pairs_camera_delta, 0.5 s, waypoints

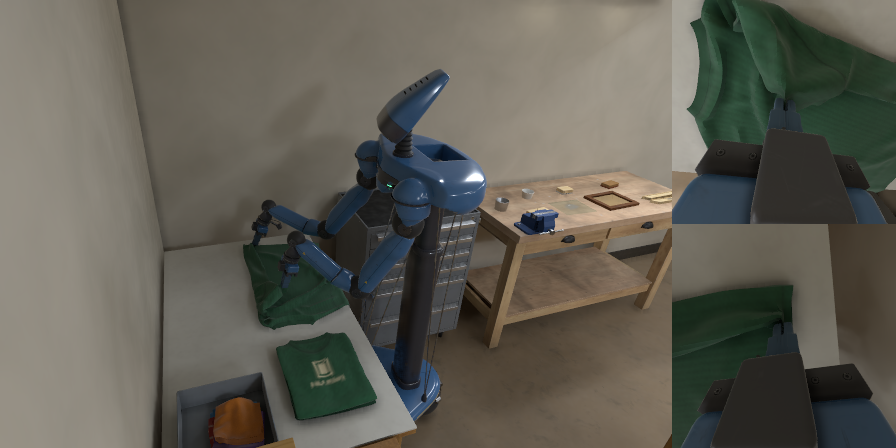R -422 95 2260, -39 81 45, -29 -56 77, 2. L -220 257 1839, -26 86 43, -39 -50 77, 4. Base. Camera 1206, 3 -88 -48

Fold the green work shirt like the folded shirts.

R: position x=+0 y=+0 z=+0 grip=+1 | L: position x=+21 y=+9 z=+23 rotation rx=+0.8 ry=-3.6 rz=-6.3 grip=+1 | base forward=+0 left=+0 turn_left=+0.0
